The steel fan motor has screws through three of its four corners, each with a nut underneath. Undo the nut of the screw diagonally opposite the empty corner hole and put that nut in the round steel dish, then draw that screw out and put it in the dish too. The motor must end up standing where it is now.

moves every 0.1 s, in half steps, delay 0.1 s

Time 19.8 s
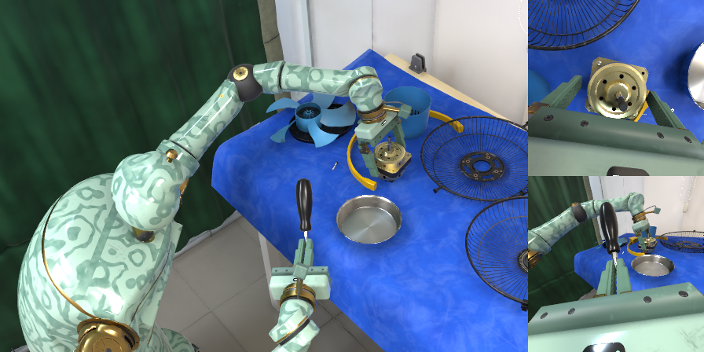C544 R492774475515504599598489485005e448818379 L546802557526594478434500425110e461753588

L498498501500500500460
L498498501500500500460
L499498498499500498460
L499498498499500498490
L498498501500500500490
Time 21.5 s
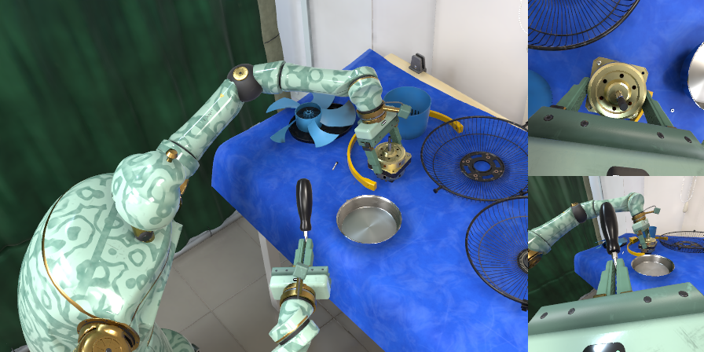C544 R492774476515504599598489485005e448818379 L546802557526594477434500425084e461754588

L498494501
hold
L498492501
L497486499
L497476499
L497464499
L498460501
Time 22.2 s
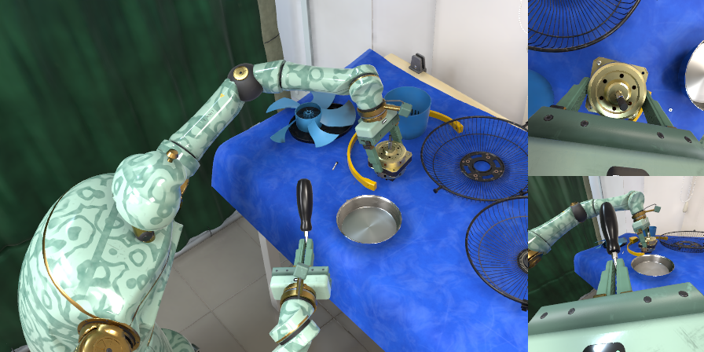C544 R492774476515504599598489485005e448818379 L546800557526594477434500424084e461753588

L496456501
L496466499
hold
hold
L498494501
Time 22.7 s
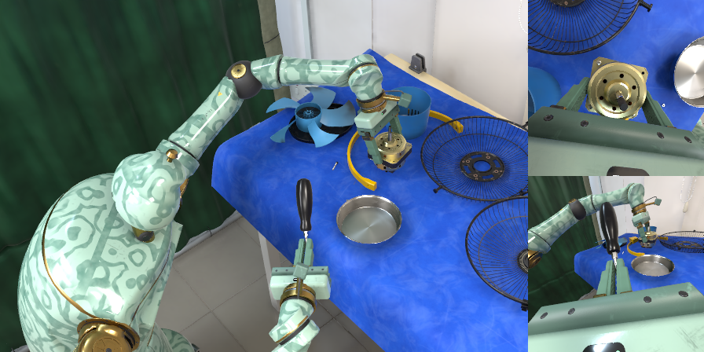C544 R492774476515504599598489485005e448818379 L546794557526594477434500425084e461750586

hold
L494488500500498500500
L484476495500484500500
L472464490499468498500
L468470492499462498500
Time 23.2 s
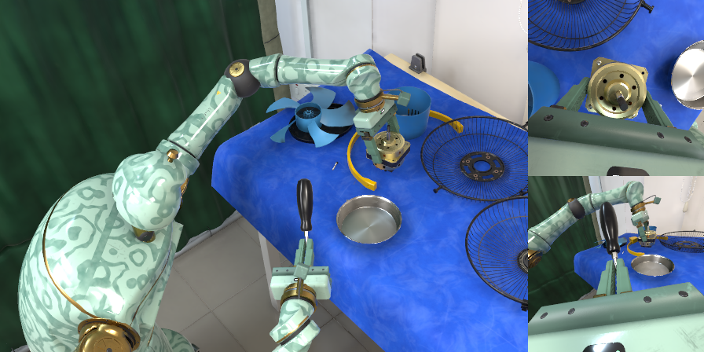C544 R492775476515504599598489485005e448818379 L544792557527594480441500419084e460749587

L470486493499464498500
L472494492500464500500
L470492493500464500500e485496511
L470490493500462500500
L470494493498462501500
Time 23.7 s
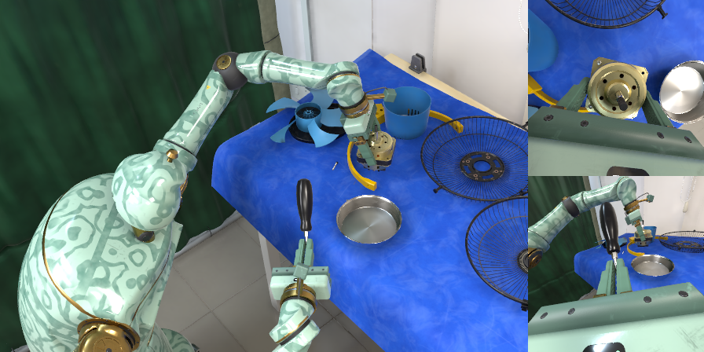C544 R492774475515504599598489485005e448818379 L537790555533594491473501404084e453746591

L470492493499464498500
L470492493499464498500
L470492493500462500500
L470492493500462500500
L468492492500464500500
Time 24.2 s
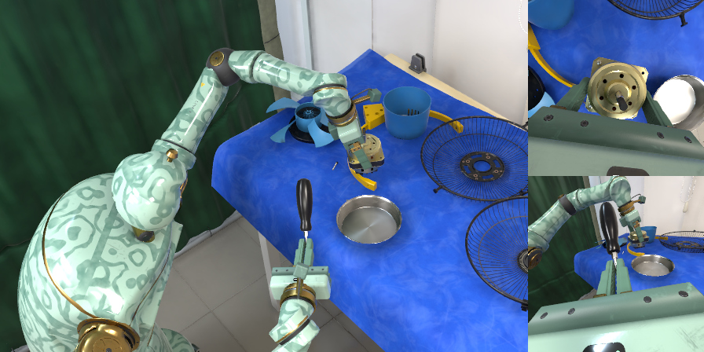C544 R492774476515504599598489485005e448818379 L529790553534594503509500400084e450743592

L468492492500464500500
L470492493500464500500
L470492493500462500500e498492494
L468492494499462498500
L468494492500464500500
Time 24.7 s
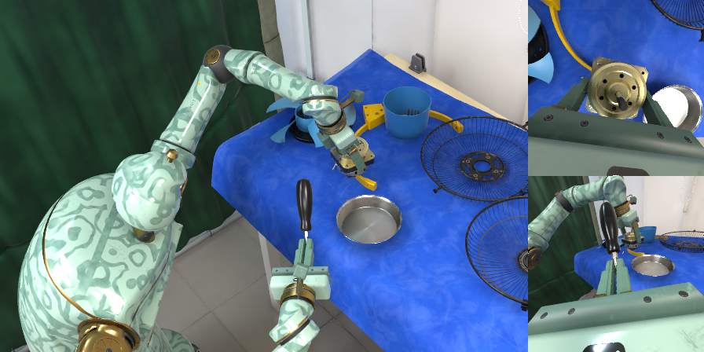C544 R492775476515504599598489485005e448818379 L522790552531594514543500410084e449740591

L468492492500464500500
L468492492502462499500
L468494492502462499500
L468494492500464500500
L468492492499464498500
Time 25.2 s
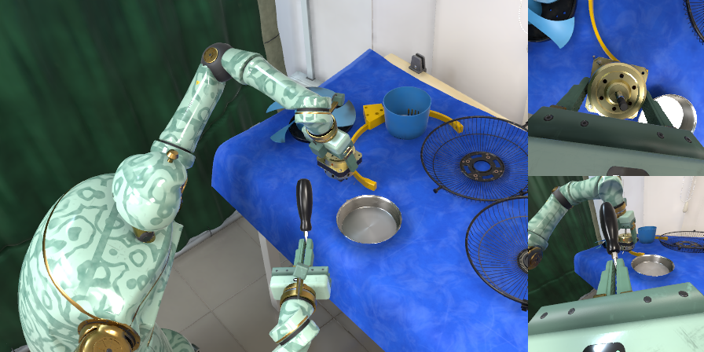C544 R492774476515504599598489485005e448818379 L514790550525594524569500428084e449736588

L468494492499464498500
L472500492500464500500
L477506495501466502500
L479508494502466499500e514502491
L477508495502466499500e513504494
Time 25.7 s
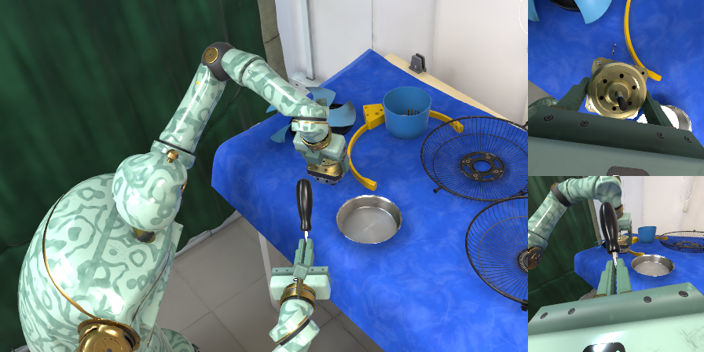C544 R492774476515504599598489485005e448818379 L507792548514594531591500458084e449734585

L477508495500466500500
L477510493500466500500
L479508492500466500500
L479508492500466500500
L479508494502466499500
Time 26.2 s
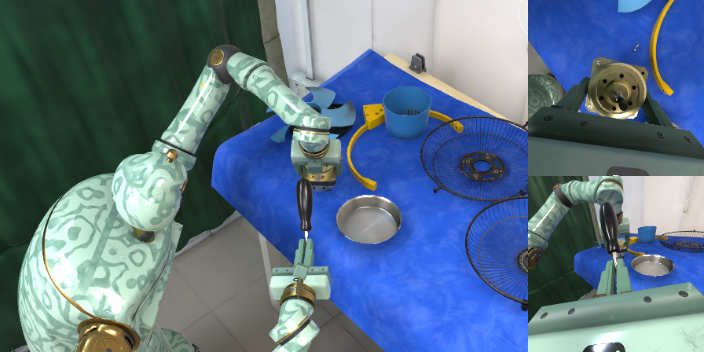C544 R492774476515504599598489485005e448818379 L502796547503594534599500490084e452735583

L479510494502468499500
L486512496500480500500
L493514498
L497508499
L498500501
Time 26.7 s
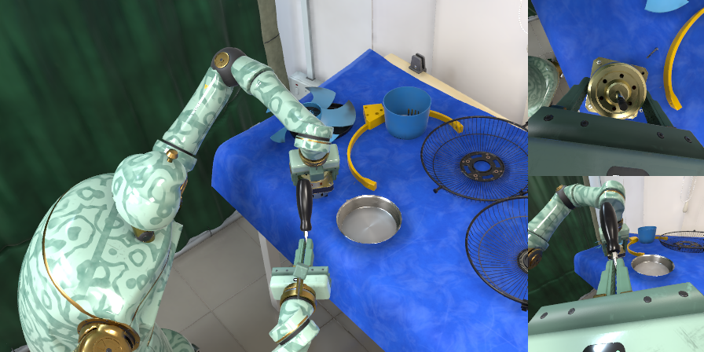C544 R492774476515504599598489485005e448818379 L498801546497594534600500508084e455737583

L498498501
L497498499
hold
hold
hold
L498494501
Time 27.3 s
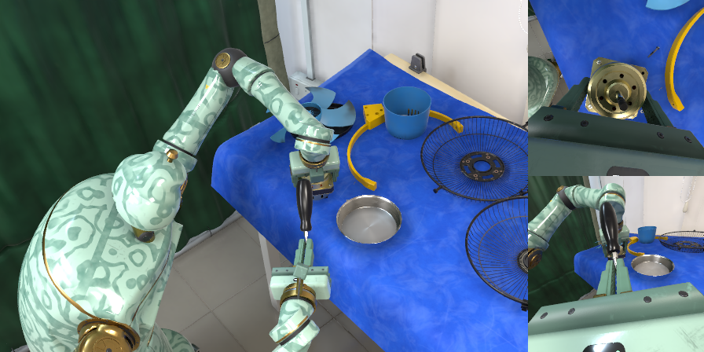C544 R492774475515504599598489485005e448818379 L498802546497594534600500508084e455738583

L498496501
L497498499
L497498499
L497498499
L497500499
L497494499
hold
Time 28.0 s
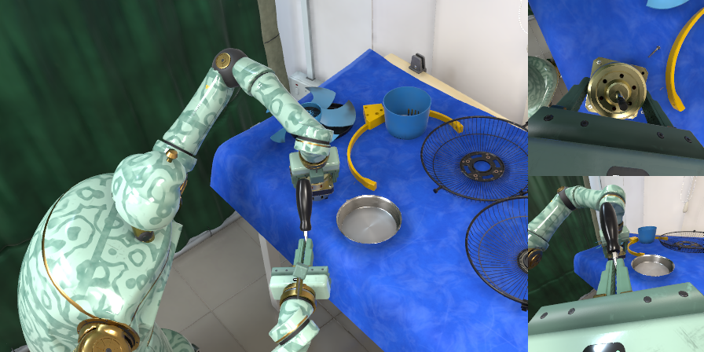C544 R492774476515504599598488485005e448818379 L498803546497594534600500508084e455738583

hold
hold
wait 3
L498500501500500500526
hold
hold
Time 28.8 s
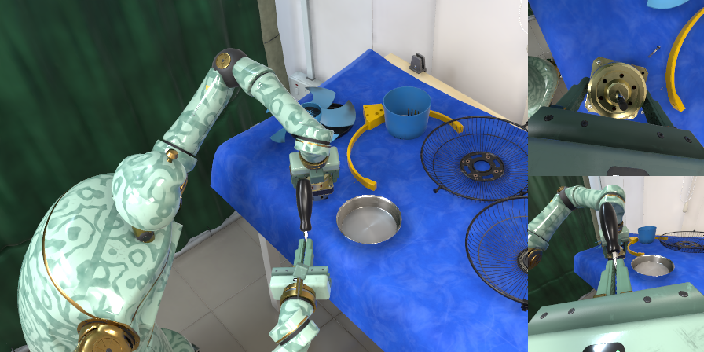C544 R492774475515504599598489485005e448818379 L498803546497594534600500508085e455738583

hold
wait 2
L498492501
L498464501
L498434501
L497424499
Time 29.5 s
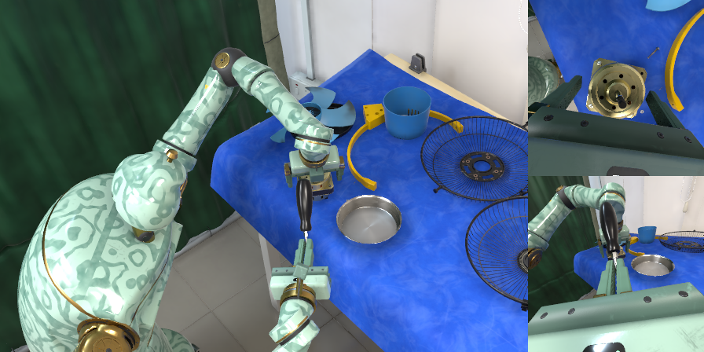C544 R492774476515504599598489485005e448818379 L499800546497594534600500508110e454736583

L499430498499502498480
L501444496494512496500
L502454493487522494500
L502462493485528492500
L502468493485530492500e480512530
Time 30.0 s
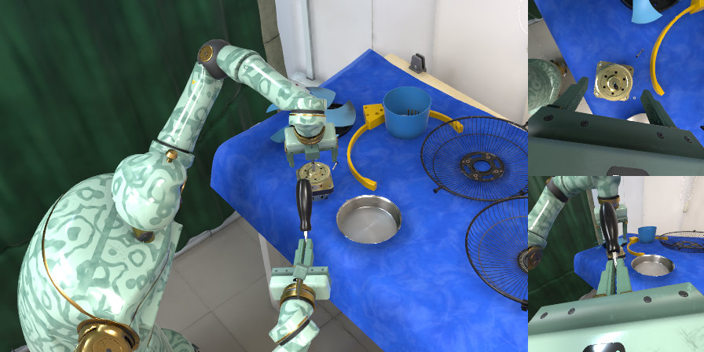C544 R492774475515504599598489485005e448818379 L499783545502596529600498499090e448730582

L501472491483530493500
L501472491483528493500
L501472491484528490500
L501470491484528490500
R499498504 L501470491483528493500
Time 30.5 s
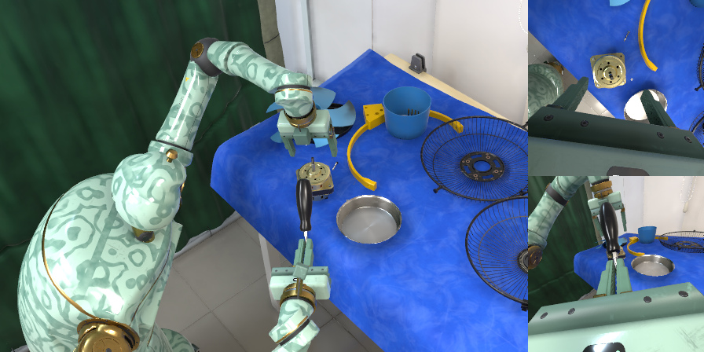C544 R492774475515504599598489485005e448818379 L500775543516598512596488473090e442733589

R498500507 L501470489483528493500
R499500509 L501470489483530493500
R499500509 L501470489484530490500
R501500508498500501500 L498470488482528491500
R499500509 L498472486483528493475
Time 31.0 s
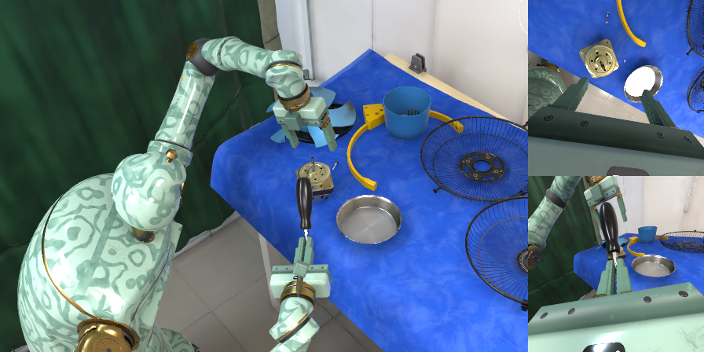C544 R492775477515504599598489485005e448818380 L500767540523597492584476451090e439737594

R499500509 L498474482483528493500
R501500508499498498500 L497476478482530491500
R501500508 L494478475482530491500
R499500509 L495478472482530491500e509518508
R498500507 L494476470483530493500e510516505
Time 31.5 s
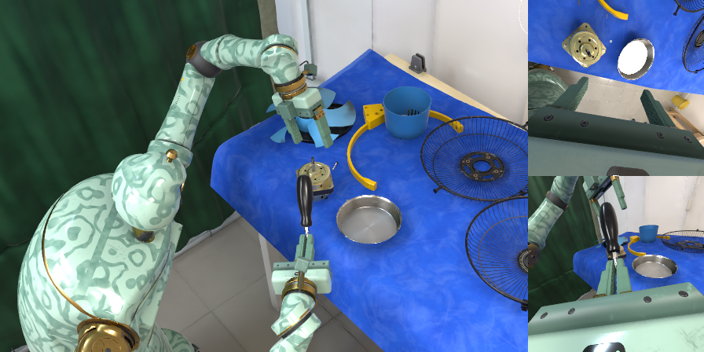C544 R493775479514505599598488487005e450817382 L499761535525592470565461435090e438741598

R501500508 L493478471483530493500
R501500508500500500500 L493478471482530491500
R499500509498500501500 L493478473482530491500
R499500509 L493478473482530491500
R501500508 L491478473482530491500
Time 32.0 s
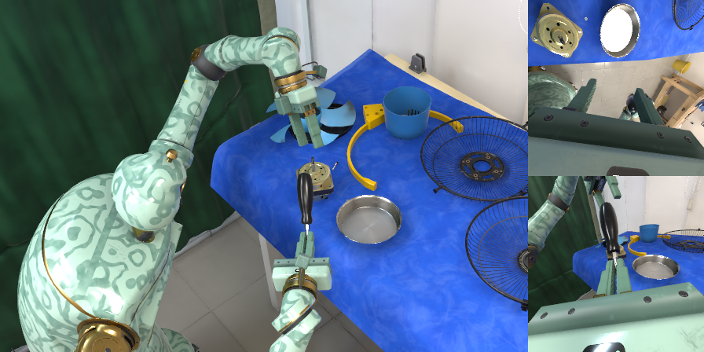C544 R493776482514506599598488487005e451817383 L498755527520584449542446427065e441744598

R500500506 L491476473483530493500
R498500507 L491478473483530493500
R499500509500498500500 L491482472482530491500
R499500509 L491488473482528491500
R499500509 L494500475485524494500
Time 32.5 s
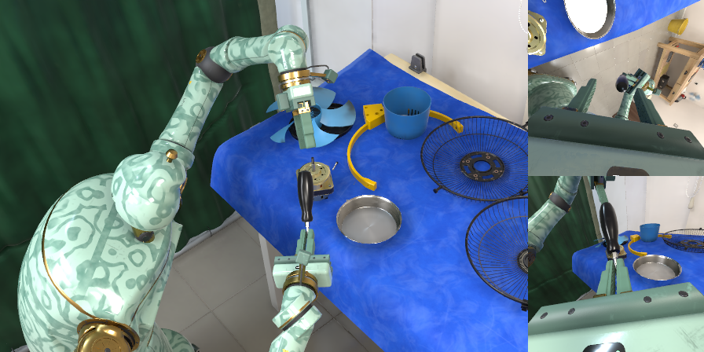C544 R493777484514506599598488487005e451817384 L496750520510575434519434428065e444745598

R500500506499500498500 L494512475488520496500
R499498504 L492522475488520496500
L493524479490518495500
R498498501 L496516487493510498500e509518503
hold
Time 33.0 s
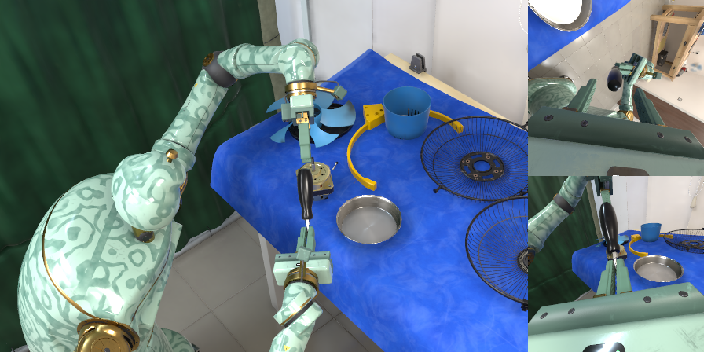C544 R493777485513507599598488488005e452817385 L495753513498565424498424435065e447749598

hold
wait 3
L500500500
hold
L498500501
hold
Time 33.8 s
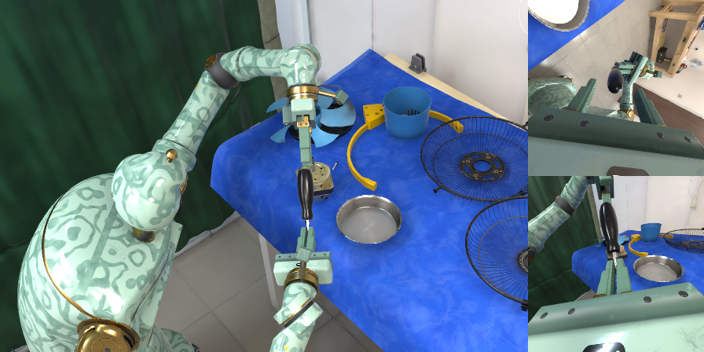C544 R494777485513507599598488488005e452817385 L495754512497564423498423436065e448751598

hold
L498516480499500498490
L495532460
L494540449
R498498501500500500500 L493538452
L495532460
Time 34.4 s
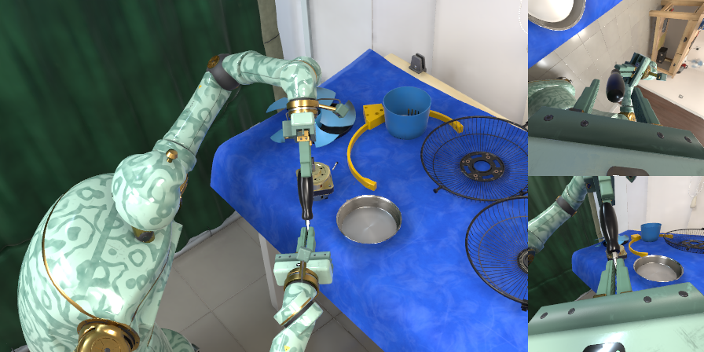C544 R494777485513507599598488488005e452817385 L494760505497564423497423436055e449751597

L496524470500500500500
L497514484
L498504494
hold
L498498501
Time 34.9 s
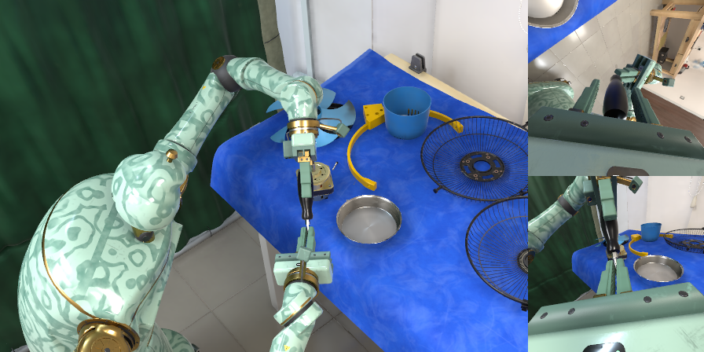C544 R493777486513507599598488488005e452817385 L494766498497564423497423436055e452751595

L498498501500500500485
L496498501
L494498500500500500460
L494498500500500500460
hold
hold
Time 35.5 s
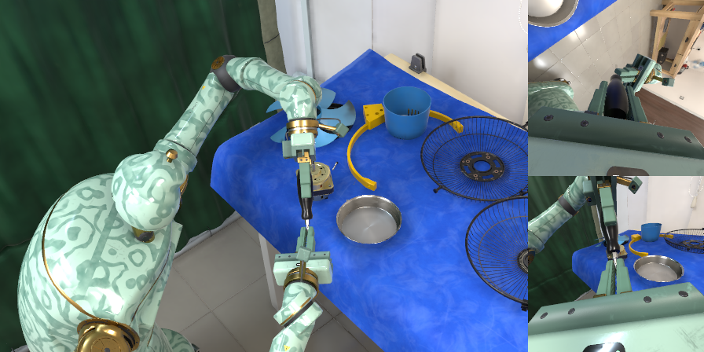C544 R493777486513507599598488488005e452817385 L493766498497564423498423436029e451751596

hold
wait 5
R500498500500502500525
hold
hold
hold
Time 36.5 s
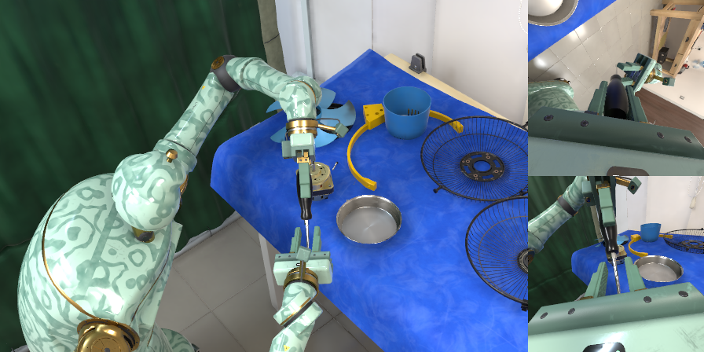C544 R494777485514507599598488487030e452817385 L493766498497564423498423436029e451751596

hold
hold
R497496491
R496492474
R494490462
R493490460
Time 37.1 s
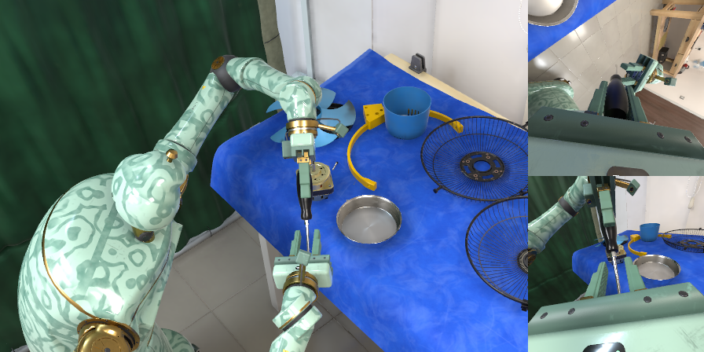C544 R493776482514507599598488487030e451817383 L493766498497564423498423436029e451751596

R494490470 L498488507504500499500
R496494487 L500472519510500499500
R497496497500498500500 L499460528516500499500e498476488
L498460532518500498500
R496494512506498498488 L499466534521500499500
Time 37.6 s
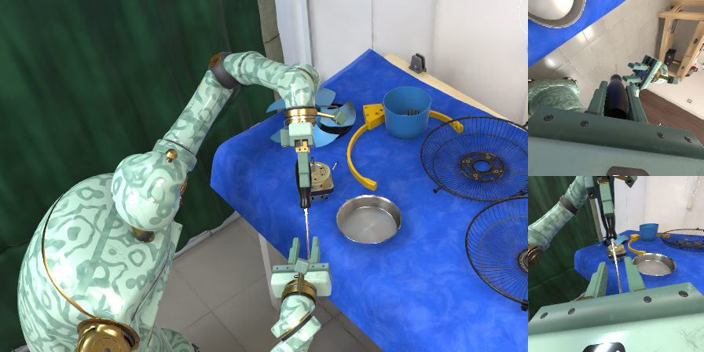C544 R492775477513507599599488488030e449816379 L493760503497570429497429430029e451748594

R487482532516496497500 L497472537527500499500
R483474544523496494500 L494478540531500498500
R479474545525494494500 L493480542533500498500
R479474545525494494500 L492482545534500499500
R480472547527494493500 L491482543534500499500
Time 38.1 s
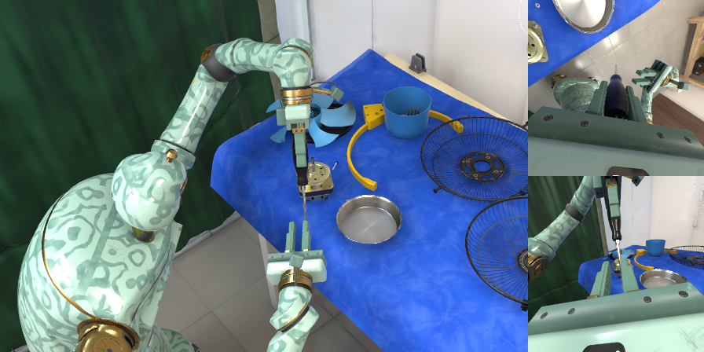C544 R489770486509490599598486490018e450822388 L492754513498586450496450414029e448738590

R484476547528498497500 L494482544533500498500
R491480549528504501500 L494482544533500498500
R494482551529508505500 L492484545534500499500e486466475
R494482551530508507500 L492486545534500499500
R499492549524512509500 L495488542531500498500
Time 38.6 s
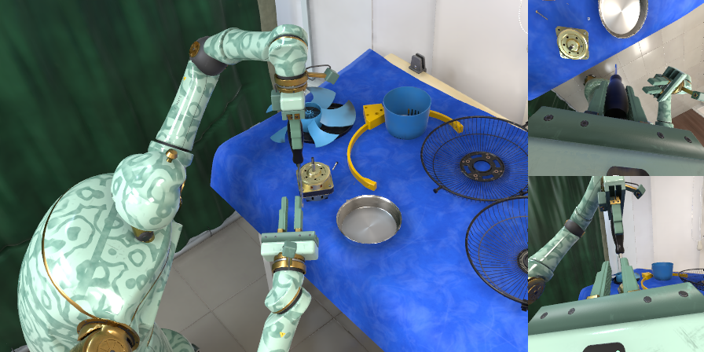C544 R486764499511464593598489485018e449832405 L491750525499598478496478403029e444728584

R507510546516518511500 L497492541525500498500
R509522546511520515500 L499498540519500500500
R509526547509522516500 L501504540519500500500
R509534547501524516500 L499502530515500499500
R507552546491524518500 L499500515
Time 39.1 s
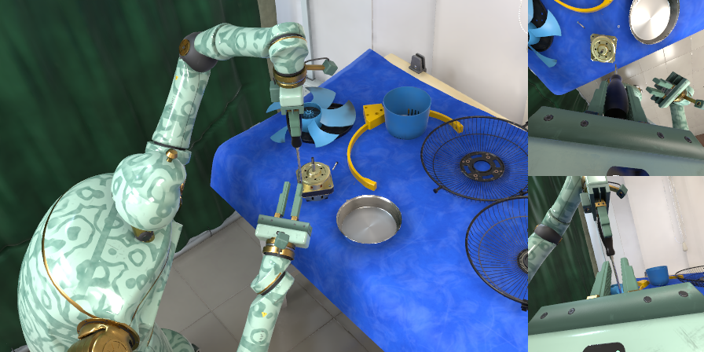C544 R488768512531454584595504468018e441841422 L491750536500600498496498400029e439723580

R504568545485524518500
R504572545483526518500
R503554535486520515500 L497498499
R499524517492510507500
R499506503
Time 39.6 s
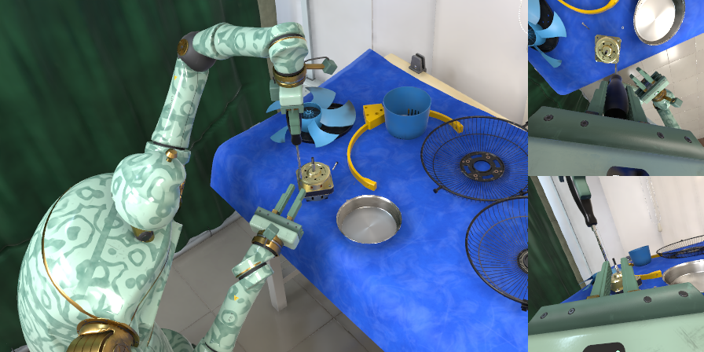C544 R490784523552470580585512449018e421848443 L491750537500600499496499400029e438722580

hold
hold
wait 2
R496496501
R489486506503496495500
R478474509506492492500
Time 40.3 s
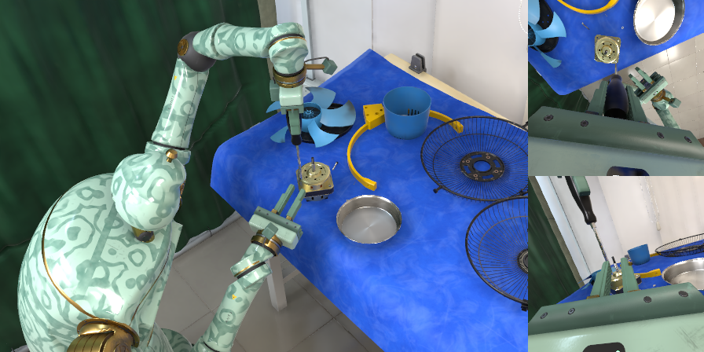C544 R489784523553470580585512449018e420848444 L491750537500600499496499400029e438722580

R468464513508490487500
R456452514511486484500
R446446516515482480500
R438440516518480477500e530490488
R429436515520478477500e532488489
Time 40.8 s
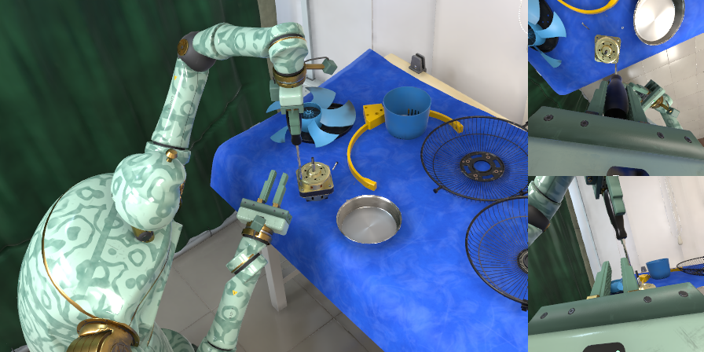C544 R480774527539458582591505459018e425847442 L491750537500600499496499400029e438722580

R425436510523476480500
R423442504523476482500
R426448499523478486500e545476477
R432454497522478491500e544472479
R442464498520478496500e549468475
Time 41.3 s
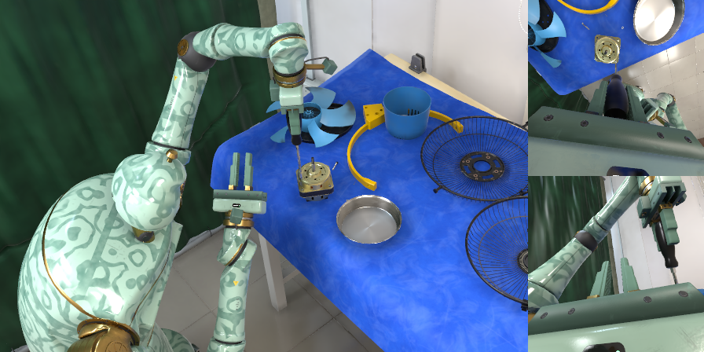C544 R459757529512435575598495480018e435842438 L491750537500600499496499400029e438722580

R456476500516482503500e554462472
R469486502511488509500e554458472
R485498505504492513500e550456473
R500514513497498518500e547456476
R516528518492504520500e543452477
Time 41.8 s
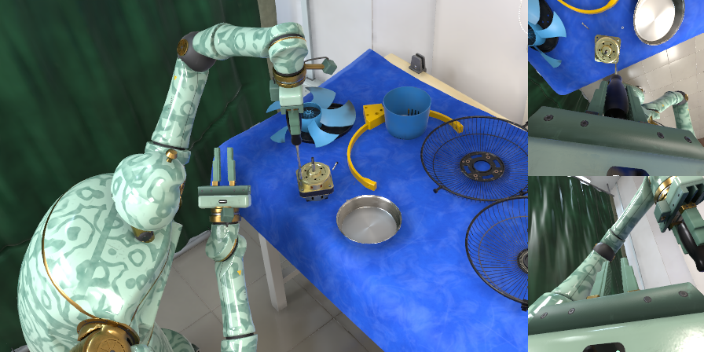C544 R451753529508428569600503492018e448832432 L491750537500600499496499400029e438722580

R529544524484510522500e539450477
R538558525476514523500e537450477
R545570523469520521500e535450478
R550580517464524518500e533450479
R552586510461526515500e527450479
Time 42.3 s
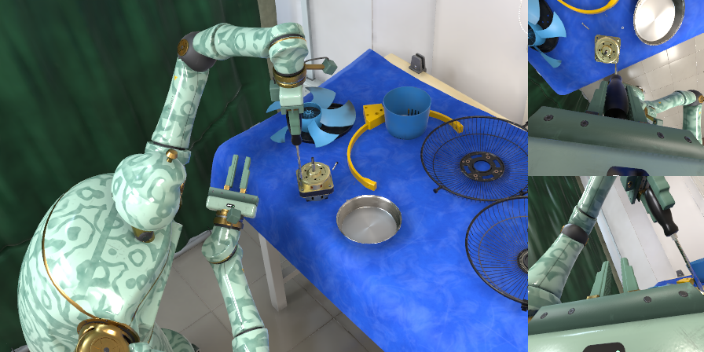C544 R461768535530447579595519476018e458820426 L491750537500600499496499400029e438722580

R553588501459526511500e523452482
R553586493459528509500e522454482
R548582486460526507500e518456486
R542574482464524506500e515460487
R539564477465522503500e511466490
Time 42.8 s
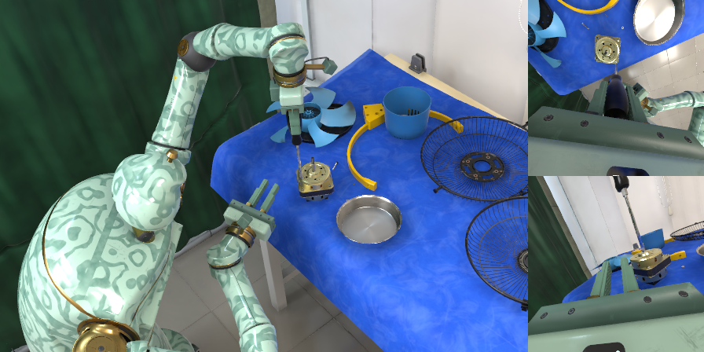C544 R475791534554480582584513448018e464807420 L491750537500600499496499400029e438722580

R534552476469518502500e508472491
R525540479475514502500e506478494
R516530484484510501500e505484496
R511518490490506501500
hold
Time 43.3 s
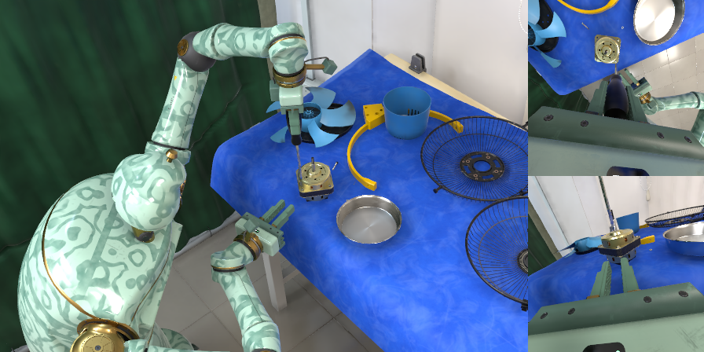C544 R483804529565499576576501435018e466801418 L491750537500600499496499400029e438722580

R499500498498502501500
R498498501
R498498501
L498498501500502500500
R501502504 L497498499500530500500
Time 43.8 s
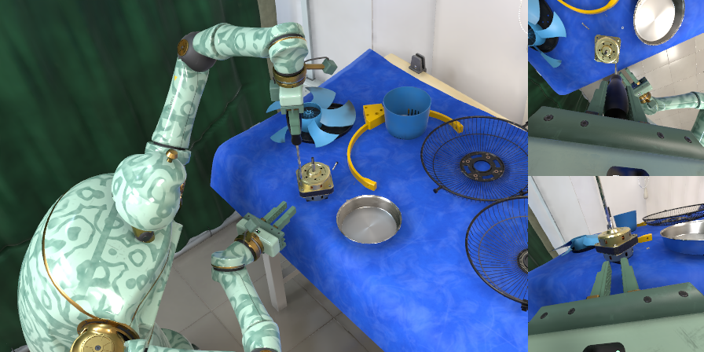C544 R483804528566500575575500434018e467800418 L491750537500600499496499400029e438722580

R508506510 L497498499500570500500e502500499
R511510513 L498498501500594500500
R511512513 L500498500500600500500
R511510513 L497498499500602500500e500500500
R513510513 L497496499499602498500
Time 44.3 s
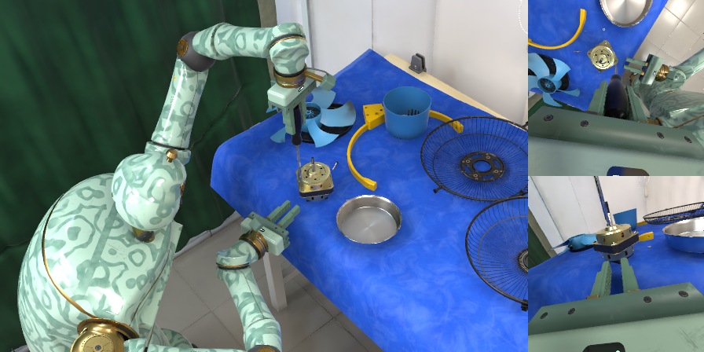C544 R486807531566500575575500434018e466801420 L491750537500600500431500428029e438722579

R511506513 L498498501498600501500
R508502510 L498498501500600500500
R508500510 L498498501500602500500e500500500
R508500510 L498498501500602500500
R509500510 L500498500500600500500
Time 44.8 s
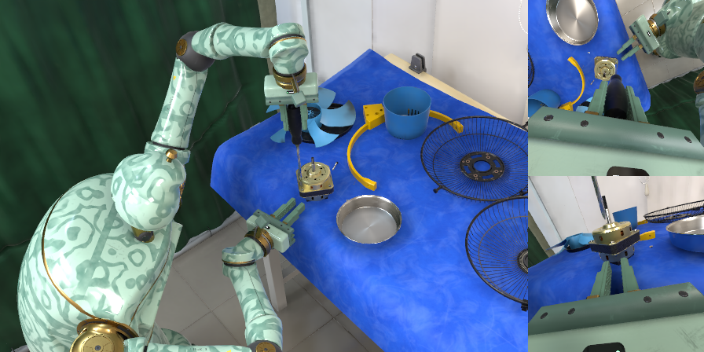C544 R489808534566500575575500434018e466801423 L491750537500600500401500515029e438721579

R508498510 L497498499500600500500e499500498
R505498509 L497498499500602500500
R504498507 L498498501500600500500
R504496505 L498508501500572500500
R504498505 L498526501
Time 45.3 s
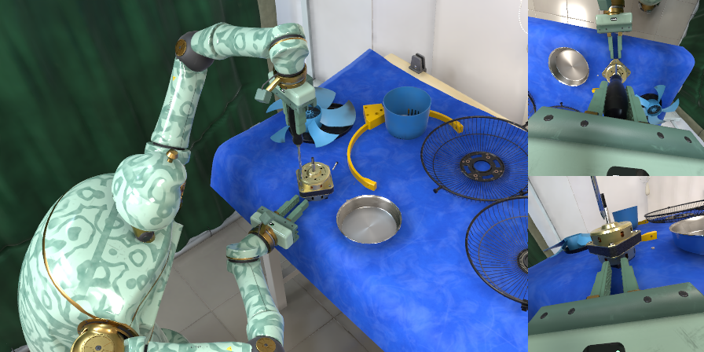C544 R491808537566500575575500434018e466801425 L491750537500600500452500588029e437721579

L499532503500506500500e511522522
L499524503e510518518
L496510501
hold
hold
